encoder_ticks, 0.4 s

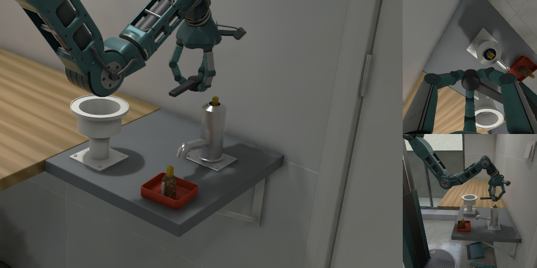R joints -5 27 98 10 -83 168, 576 68 1053, 4 2 -100, -94 -34 -4, 29, tips 0 -21 151, 21 12 151, -21 12 151. Torso joints 814. Base. Camera -416 -964 1606, 64 64 -43, 73 -68 8
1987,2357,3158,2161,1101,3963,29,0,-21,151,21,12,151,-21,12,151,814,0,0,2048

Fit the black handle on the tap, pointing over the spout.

2061,2392,3143,2175,1053,3934,14,0,2,139,-8,-5,133,7,-4,134,814,0,0,2048
